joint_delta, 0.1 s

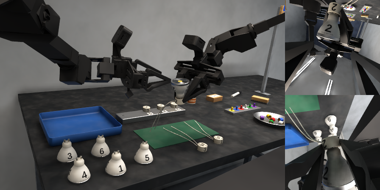R joints 32 13 106 -122 -53 82, 369 -112 154, -9 74 -66, -99 -12 1, 27. L joints 40 42 72 -85 -68 63, 393 -59 212, -31 -95 -7, 95 -31 5, 66. Camera -93 355 347, 77 -56 -29, -57 -82 6

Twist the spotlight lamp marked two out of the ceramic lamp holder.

R500500500500500500495 L523509500513520479500
